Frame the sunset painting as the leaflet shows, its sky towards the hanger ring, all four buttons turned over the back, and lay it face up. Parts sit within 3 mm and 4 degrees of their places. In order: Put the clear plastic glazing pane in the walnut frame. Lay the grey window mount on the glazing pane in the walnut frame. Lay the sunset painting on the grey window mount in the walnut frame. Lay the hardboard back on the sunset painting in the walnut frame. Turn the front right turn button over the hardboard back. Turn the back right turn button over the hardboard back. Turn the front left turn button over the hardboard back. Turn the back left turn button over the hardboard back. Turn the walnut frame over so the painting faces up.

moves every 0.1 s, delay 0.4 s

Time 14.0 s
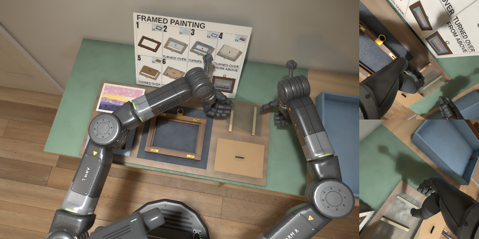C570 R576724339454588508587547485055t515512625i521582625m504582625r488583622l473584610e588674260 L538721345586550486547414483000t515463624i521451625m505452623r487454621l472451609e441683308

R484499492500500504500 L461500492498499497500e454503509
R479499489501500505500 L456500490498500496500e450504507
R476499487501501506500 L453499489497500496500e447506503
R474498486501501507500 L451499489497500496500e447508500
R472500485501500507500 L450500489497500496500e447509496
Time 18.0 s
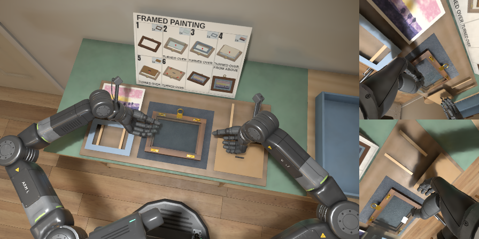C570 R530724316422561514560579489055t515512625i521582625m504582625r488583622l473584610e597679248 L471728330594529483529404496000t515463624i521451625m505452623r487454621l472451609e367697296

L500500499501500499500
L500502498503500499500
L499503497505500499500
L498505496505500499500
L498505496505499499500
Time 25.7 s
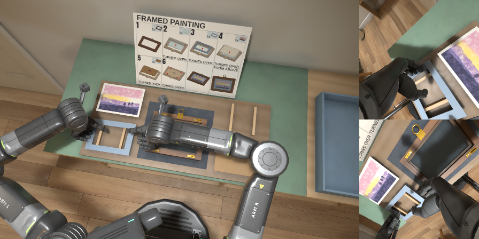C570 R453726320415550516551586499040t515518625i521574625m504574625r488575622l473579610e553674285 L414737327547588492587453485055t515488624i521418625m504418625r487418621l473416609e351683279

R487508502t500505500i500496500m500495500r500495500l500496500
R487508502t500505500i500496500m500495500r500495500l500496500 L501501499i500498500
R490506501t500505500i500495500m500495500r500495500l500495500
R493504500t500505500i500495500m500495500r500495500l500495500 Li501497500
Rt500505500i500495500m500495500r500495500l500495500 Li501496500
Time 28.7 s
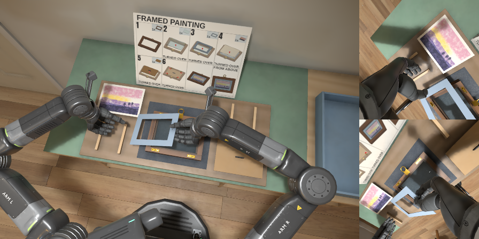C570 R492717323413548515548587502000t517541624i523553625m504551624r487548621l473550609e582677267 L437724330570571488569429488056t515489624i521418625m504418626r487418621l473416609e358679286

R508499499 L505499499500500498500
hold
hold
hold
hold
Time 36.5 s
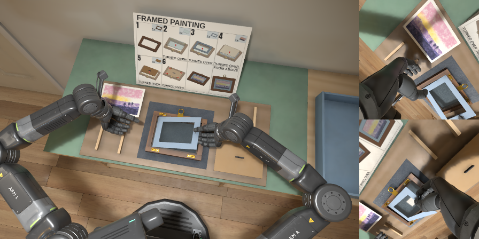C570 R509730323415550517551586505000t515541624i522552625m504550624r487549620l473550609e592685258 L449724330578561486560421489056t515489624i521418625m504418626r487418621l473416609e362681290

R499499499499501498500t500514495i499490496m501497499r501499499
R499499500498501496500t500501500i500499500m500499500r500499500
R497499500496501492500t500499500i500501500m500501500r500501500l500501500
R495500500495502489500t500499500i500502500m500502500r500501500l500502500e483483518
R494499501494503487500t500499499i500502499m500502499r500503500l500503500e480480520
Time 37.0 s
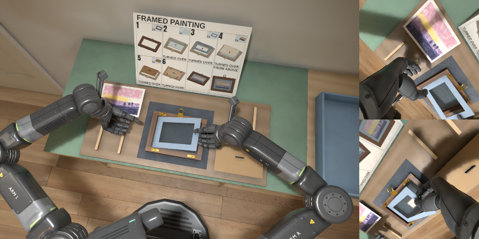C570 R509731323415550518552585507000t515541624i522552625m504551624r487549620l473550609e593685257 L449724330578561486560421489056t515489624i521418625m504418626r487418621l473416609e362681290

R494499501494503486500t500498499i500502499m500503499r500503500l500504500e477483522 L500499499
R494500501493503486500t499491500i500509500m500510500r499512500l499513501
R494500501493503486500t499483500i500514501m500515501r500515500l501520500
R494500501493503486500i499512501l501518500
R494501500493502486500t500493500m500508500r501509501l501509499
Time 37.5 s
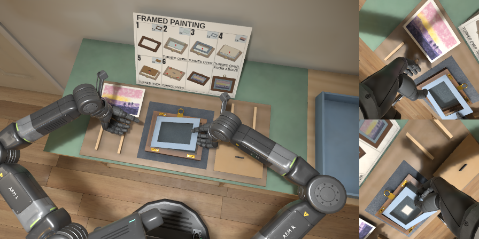C570 R508731323424563517564577499001t516538624i522555625m504553625r488551621l473552609e587679263 L449724330578561486560421489056t515489624i521418625m504418626r487418621l473416609e362681290

R495501500494502486500m500504500r500505501
R497502500495502487500i500501500
R500504499496501488500
R502505499498500490500
R504505499499500492500
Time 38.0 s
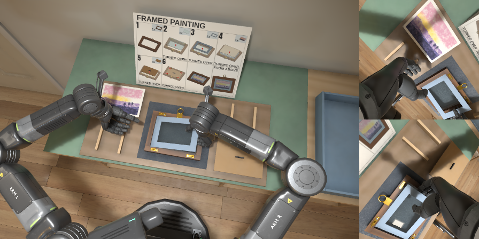C570 R506733324443581511580558488031t515523624i521569626m504568625r487567621l473573609e574673273 L449724330578561486560421489056t515489624i521418625m504418626r487418621l473416609e362681291

R505503498499500494500
R506501497
R507500497500500498500
R508500498
R508500498
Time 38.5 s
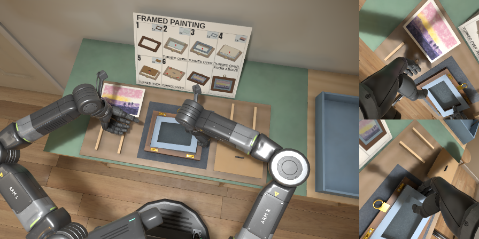C570 R506735324460591507590541484031t515523624i521570626m504570625r487570622l473573609e565670279 L449724330578561486560421489056t515489624i521418625m504418626r487418621l473416609e362681291

R506499498
R504499498
hold
hold
hold
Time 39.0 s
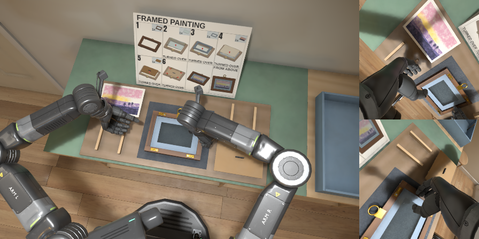C570 R510736323464593507591537483032t515523624i521570626m504570625r487570622l473573609e565670278 L449724330578561486560421489056t515489624i521418625m504418626r487418621l473416609e362681291

R499495500500500501500t500494501i500506500m500506501r500506500l500506501 L498500502500500501500
R496489503500500502500t500488501i500512500m500512501r500511500l500510501 L496500506501500502500e502497501
R488482509501500505500t500489500m500511500r500511500l500508500 L491502512501500505500e505495503
R480480514503499508500l500506500 L487503518502500507500
R471482521504499511500 L482505524502500508500
R465486527504499514500 L480505527502500509500
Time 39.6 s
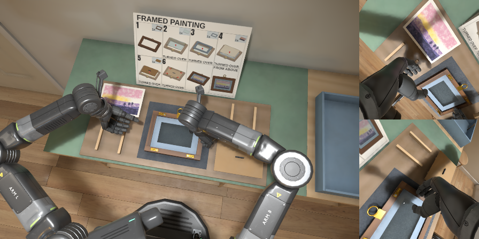C570 R510735323463593507591538483037t515521624i521573626m504573626r487573622l473576609e566670278 L448724331577562486561421489056t515489624i521418625m504418626r487418621l473416609e362681291

R462492530504499516500 L479504529502500510500
R460496530505498516500 L479503529502500510500
R459499530506498516500 L480502528502500510500
R458499531506498517500 L480502528502500511500
R458499531506499517500 L480503528503499511500
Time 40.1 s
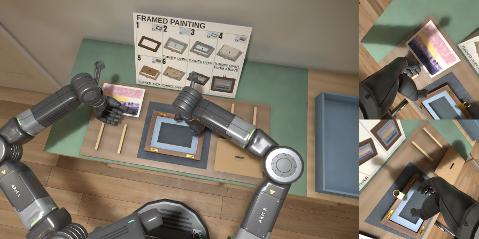C570 R496727334447584510583554486055t515512624i521582626m504582625r487582622l473584610e560669281 L439727342569572487571430487056t515489624i521418625m504418626r487418621l473416609e365679293

R459499531506499516500 L480504528503499510500e515496509
R463499528505499515500e473514510 L482506525502500509500e514497508
R468499524504499513500 L485507520502500507500e513499508
R477499517504500510500 L490507514502500505500
R486499509503500506500 L494505508501500503500
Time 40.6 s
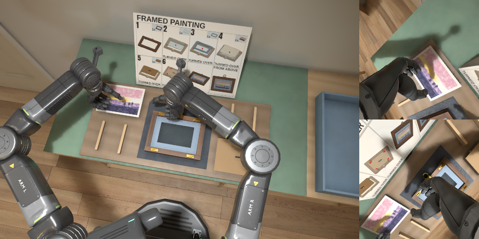C570 R474726350425565514565576494055t515512624i521582626m504582625r487582622l473584610e549677287 L427730358555583490582444486056t515489624i521418625m504418626r487418621l473416609e371678297

R495499504502500503500
hold
R500499499
hold
hold
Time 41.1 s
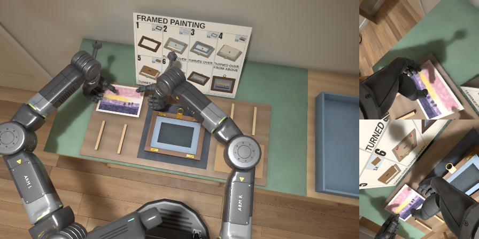C570 R460725359415551516551586499055t515512624i521582626m504582625r487582622l473584610e538683291 L421734366547588491587452484056t515489624i521418625m504418626r487418621l473416609e376678300

Rt500506500i500495500m500495500r500495500l500497500 L500501499
L500503499501499501500
Ri500495500m500495500r500495500l500497500 L500506499
Rt500504500i500495500m500495500r500495500l500497500 L501507499
Rt500503500i500495500m500495500r500495500 L500506499
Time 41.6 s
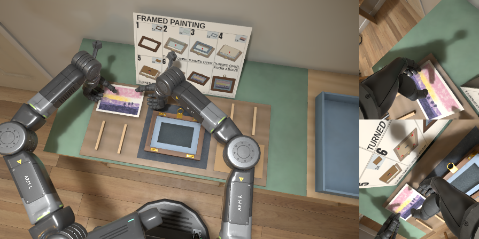C570 R460726360415550516551586500055t515512624i521582626m504582625r487582622l473584610e538683291 L421734366547588491587453484056t515489624i521418625m504418626r487418621l473416609e376678300

R500499499t500503500i500494500m500495500r500494500l500497500 L500505499
R497501499t500503500i500494500m500495500r500494500l500497500 L500504499
R493504500t500503500i500494500m500495500r500494500 L500504499
R490507500t500504500i500494500m500495500r500494500l500497500 L500503499
R487508501t500504500i500494500m500495500r500494500l500497500 L500502499m500500499
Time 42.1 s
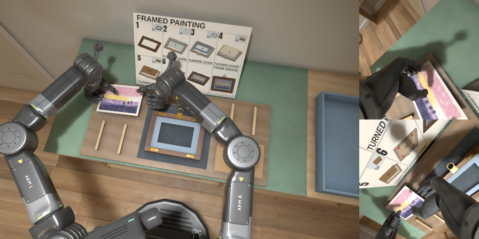C570 R460726360415550516551586500039t515519624i521573626m504574625r487574622l473579610e538683291 L420737366546588492587453485056t515489624i521418625m504418626r487418621l473416609e376679300

R486509501t500504500i500494500m500495500r500494500l500497500
R487508502t500504500i500494500m500495500r500494500l500496500 Lm500498500
R490506501t500504500i500494500m500495500r500494500 Lm500499500
R493504500t500504500i500494500m500495500r500494500l500496500
Rt500504500i500494500m500495500r500494500l500495500
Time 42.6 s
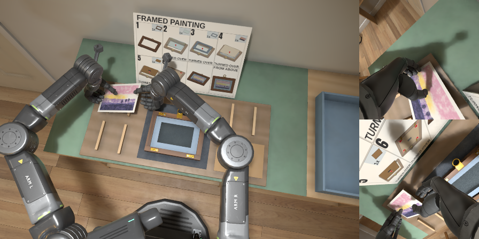C570 R455729360415550516551586500026t515524624i521564626m504566625r487564622l473575610e534685291 L420739366546589493587454485055t515489624i521419625m504419625r487418621l473416609e376680300

Rt500504500i500493500m500495500r500494499 Li500498500
Rt500505500m500495500r500495499l500494500
Rt500505500i500496499m500495500l500494500 Li500497500
Rt500505500m500495500r500498500l500494500
R500498499t499505500m500496500l500494499
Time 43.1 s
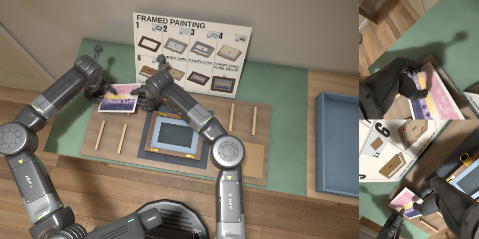C570 R451732361415550516551586500012t515530624i521555626m504558625r487555622l472568610e529687292 L420739366546589493587454485055t515489624i521419625m504418625r487418621l473416609e376680300

R500496499t499505500l500493499 L500497499
R501492499t500505500l501494500 L498492499m500500501
R502485498501499500500t501510496i499493497m500497498r500496500l501491500 L494483500
R504478497502497500500t503520491i499487494m501494496 L490475500500502499500i500501500
R507471494506493500500t504528485i498482491m501491495 L490469498499507499500
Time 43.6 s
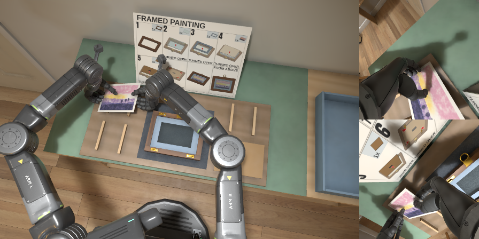C570 R451732361415550516551586500000t515536625i521551626m504551626r487551621l472559609e529687292 L420739366546589493587454485055t515489624i521419625m504418625r487418621l473416609e376680300

R512467491510489500500i498483492r501495498 L492466496498513498500m500500499
R519466488516482500500t503527487 L500466493497522497500e500488497
R525465486521476499500 L506470490496531495500e501488497
R529466483525471498500i498482491 L513473487496539494500e504493501
R530466481528470497500 L516477485496542494500e506496503
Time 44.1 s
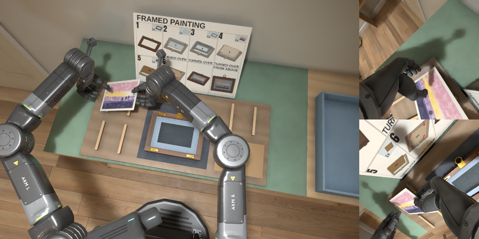C570 R452722360414550513551586508000t516539623i522550625m505550624r487549622l473549609e531683291 L416729366546588489586452480056t515489624i521418625m504418626r487418621l473416609e374678299

R531469479529469495500 L518480483497544494500
R530469479530470494500 L519481483498543493500
R530471479531471492500t502527487m500494497 L520481482499544493500
R530473478531473491500 L520482482500544493500
R530474478532474490500 L520483481502543493500e506498503
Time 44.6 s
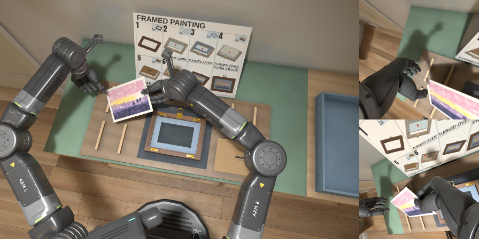C570 R465706352414551494537570561000t516539623i522550625m505549624r487546621l473549609e553678286 L420715360537582457556443440056t515489624i521418625m504418625r487418621l473416609e375673298

R530475477533475488500 L519483480503543492500e505495502
R529476476533476487500 L519483480504543492500
R529477476533478486500 L519484480505543492500
R529481476534480485500 L519486479506543492500
R529482476534481484500e528506470 L519486479506543491500
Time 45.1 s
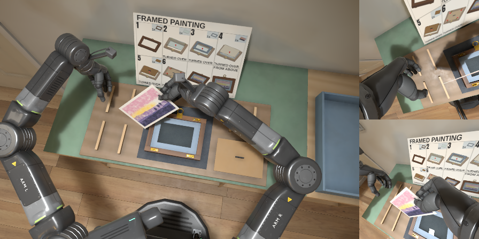C570 R481693341428569489504520598000t516540623i522550625m504549624r487546621l473549609e573678276 L429707351505580440492440420056t515489624i521418625m504418625r487418621l473416609e377672299

R526484477531483485500e525504470 L518487478507542491500
R523487480527486487500 L517487477509542491500e500500500
R516491485520491490500 L516488477511542491500e497500498
R510495491512494494500 L515489477512541490500
R504497496505497497500 L514491478512540490500
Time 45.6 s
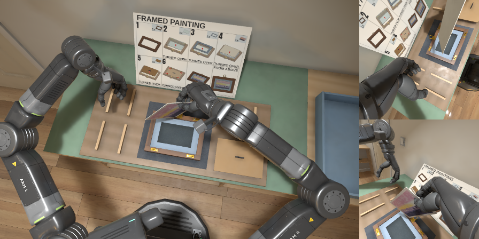C570 R495684332447584510470471591000t516540623i522550625m504549624r487546621l473549609e588680262 L436700342478586453435451442056t515489624i521418625m504418625r487418621l473416609e378672300

R501499499502499499500 L514491478513540490500
L514492477515540490500
L513493476516540490500e494505498
L512494477516539490500
L512495478517539489500
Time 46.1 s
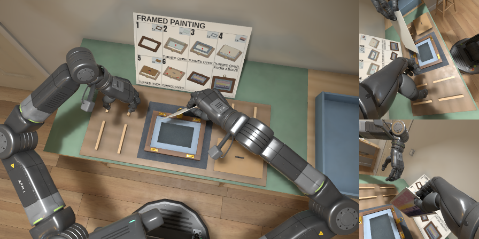C570 R504680326457585530451451572000t516540623i522550625m504549624r487546621l473549609e595681253 L446695332472596496404472502056t515489624i521418625m504418625r487418621l473416609e377673300

Ri497481491m501495497r501497498 L512497478518538489500
L513499479520538489500
L515500482521536489500e495512499
L518502485520534489500e497512500
L522503491517529491500
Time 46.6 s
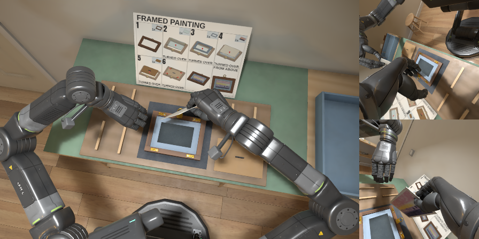C570 R503680326457585530452450572000t516540623i522550625m504549624r487546621l473549609e595681253 L453692323497595532418479554056t515489624i521418625m504418625r487418621l473416609e374677299

L526505498513522493500
L527506504508513496500
L523505506504507498500
L516503505
L510502503
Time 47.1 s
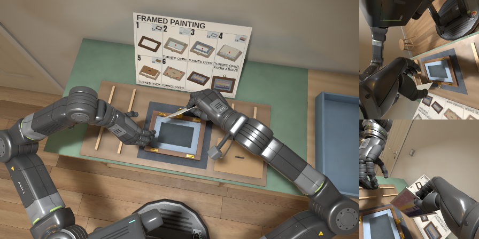C570 R503680326457585530452450572000t516539623i522550625m505549624r488546621l473549609e595681253 L464692316542574552460464584056t515489624i521418625m504418625r487418621l473416609e373684299

R499498498t501527487m500496498r501498499 L504501501
hold
hold
hold
L503499500501499500500t500495500i500505500m500505500r500505500l500504500
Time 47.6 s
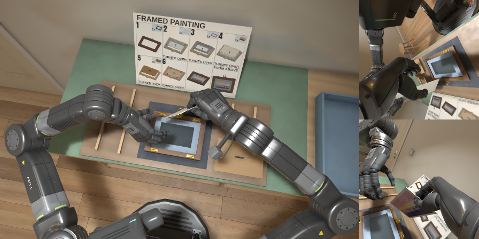C570 R503680326457585530452450572000t516539623i522550625m505549624r488546621l473549609e595681253 L474695319549570551467461586056t515489624i521418625m504418625r487418621l473416609e380686304

L506500501503499500500
L512501502505498501500t500495500i500505500r500505500
L515502504506498502500t500496500i500505500m500504500r500505500l500503500
L517503505505498501500t500496500i500505500m500504500r500505500l500503500
L515503507i500505500m500504500r500505500l500503500
L514503507t500497500i500505500m500504500r500505500l500503500
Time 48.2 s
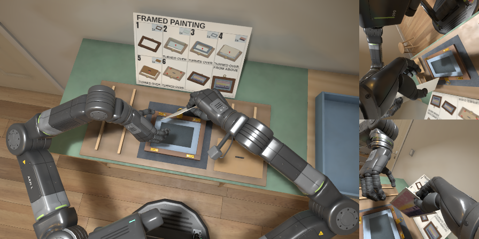C570 R503680326457585530452450572000t516540623i522550625m504549625r488547621l473549609e595681253 L475695320548570553466459585049t515485624i521421625m504421625r487421621l473419610e381686304

L512503507t500497500i500505500m500504500r500504500l500503500
L509502504t500497500i500505500m500504500r500504500l500504500e509498503
L506500502t500496500i500505500m500504500r500504500l500504500e504496501
Li500505500m500504500r500504500l500504500e503499501
Lt500496500i500505500m500504500r500504500l500504500
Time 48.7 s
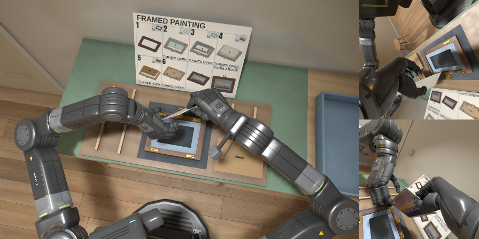C570 R504680326457585530452450572000t516540623i522550625m504549625r488547621l473549609e595681253 L483697323546567559464454581038t515480624i521429625m504427625r487428621l473423609e388685307

L499500500t500497500i500505500m500504500r500504500l500505500
L499499500t499496500i500505500m500504500r500504500l500505500
Lt499496500i500505500m500504500r500504500l500505500
Lt500496500i500505500m500504500r500504500l500505500
Rt502526488i497480490 Lt500496500i500505500m500504500r500504500l500506500
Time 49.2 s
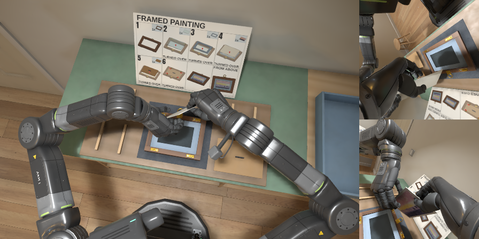C570 R503680326457585530452450572000t516540623i522550625m504549625r488547621l473549609e595682253 L486697325546567558464454581026t516476624i521436625m504433625r487435621l473429609e390684308

Lt500496500i500505500m500504500r500504500l500506500
Lt500496500i500506500m500504500r500505500l500506500
Lt500496500m500504500r500505500l500506500
Lt500496500m500504500r500505500l500506500
Lt500496500m500504500r500504500
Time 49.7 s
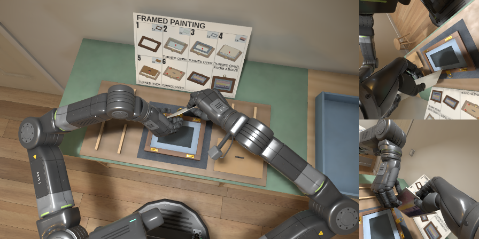C570 R503680326457585530452450572000t516539623i522550625m504549625r488547621l473549609e595682253 L486697325546567558464454581014t515470624i521444626m504440625r487441621l473437610e390685308

Lt500496500m500505500
Lt500495500
Lt500496499i500505499m500500499r500503500l500503500
Lt501485494i499511495m500502498r500504500l500504500
Lt503475488i498518492m500505496
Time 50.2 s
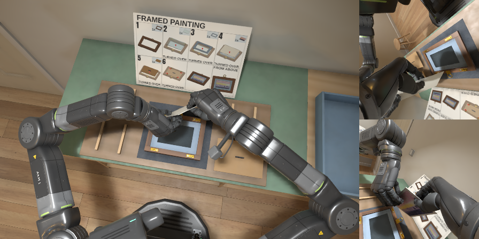C570 R503680326457585530452450572000t516539624i521550625m504549624r488547621l473549609e595682253 L486697325546567558464454581002t515464624i521449626m504446625r487448621l472446610e390685308

Rm500497499r500498499 Lt504471486i498517492m500506497
Lt504470486i498517492m500505498r501505498
Li498519491
Rt501520492i498485493 Lr502506497
Rt500507498i499495498m500499500r500499500 Lm501505498
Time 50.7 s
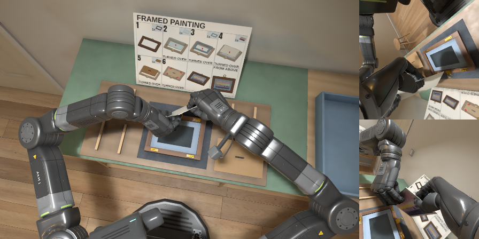C570 R503680326457585530452450572000t516539624i521550625m504549624r488547621l473549609e595682253 L486697325546567558464454581000t515462624i521451625m504450623r487451622l472450610e390685308

Rt500499500i500501500m500501500r500501500
Rm500502500l500502500
Rt500499500i500502500m500502500r500502500l500503500
Rt500498500i500502500m500503500r500503500l500504500
Rt500495500i500508500m500507500r500507500l500507500
